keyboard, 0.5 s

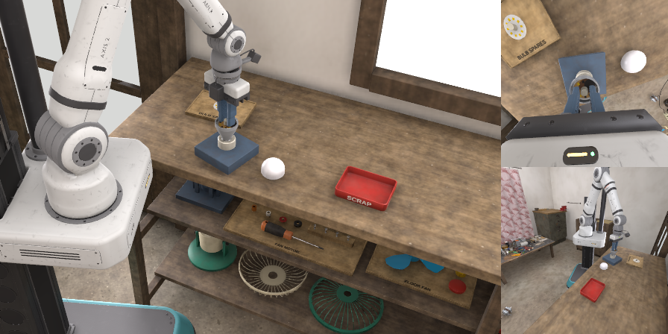R -41 936 1280, 0 100 -1, 72 0 -69, 19. Base. Camera 1051, 1 65 76, 100 -2 0

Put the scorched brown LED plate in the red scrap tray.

> r6 x11
